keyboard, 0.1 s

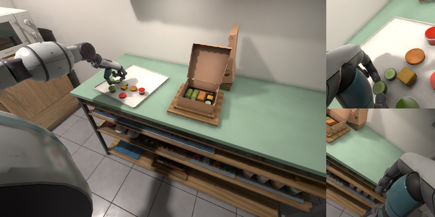R 433 247 7, 0 100 0, 37 -1 93, 22, tips 21 36 153, 30 80 154, 6 79 154. L -282 514 770, 3 100 1, -73 2 -68, 13, tips 25 -34 133, 26 -81 135, 9 -55 82. Base. Head 44 44. Camera 539, 0 69 72, 100 0 0

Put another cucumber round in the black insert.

L> d17 r13 s7 q1 x4
